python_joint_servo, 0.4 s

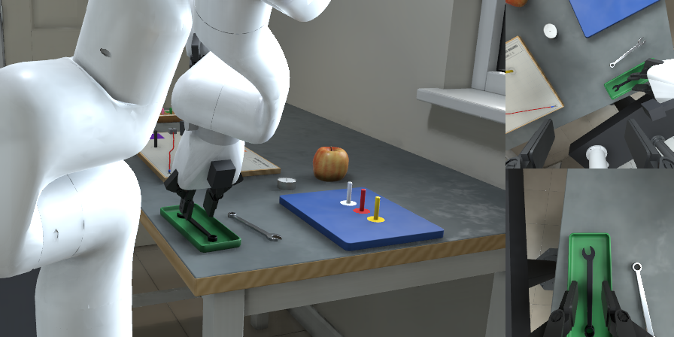R joints 107 -26 -73 152 -15 19 -37, 368 -40 50, 6 43 -90, 99 -14 0, 32. L joints 22 -7 7 112 4 72 -10, 453 98 221, 1 -7 -100, -61 -79 5, 89. Camera -161 -922 398, 56 78 -27, 82 -57 4
right.servo_j([1.861, -0.449, -1.279, 2.656, -0.269, 0.332, -0.642])
right.gripper.move(0.032)
left.servo_j([0.382, -0.114, 0.117, 1.963, 0.074, 1.251, -0.178])
left.gripper.move(0.089)

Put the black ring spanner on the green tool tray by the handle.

right.servo_j([1.577, -0.626, -0.991, 2.623, -0.338, 0.593, -0.578])
